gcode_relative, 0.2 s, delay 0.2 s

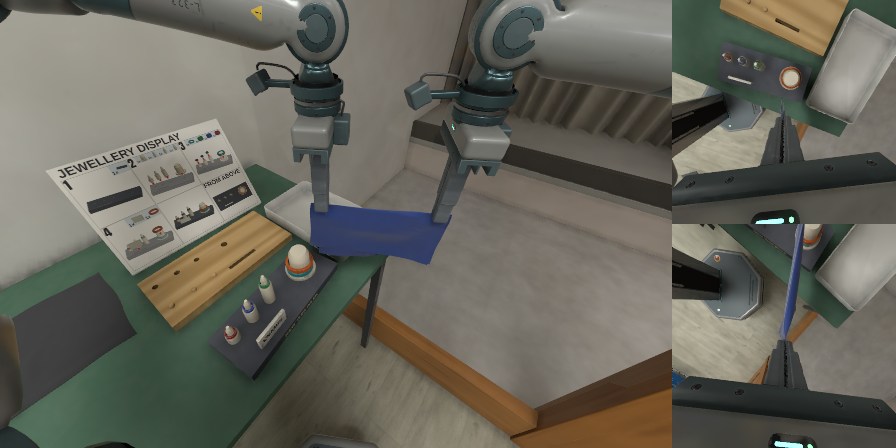R 493 -134 277, 0 0 -100, 100 -1 0, 2. L 495 78 279, 0 1 -100, 100 -1 0, 2. Base. Head 7 43. Camera 136 9 567, 73 9 -68, 12 -99 0

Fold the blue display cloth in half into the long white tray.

T1 G91 G1 X0.4 Y0.1 Z-0.2 A0.0 B0.0 C0.0 S3.2
T2 G91 G1 X0.4 Y0.1 Z-0.2 A0.0 B0.0 C0.0 S3.1
M100 (base) 0.3 -0.3 0.1
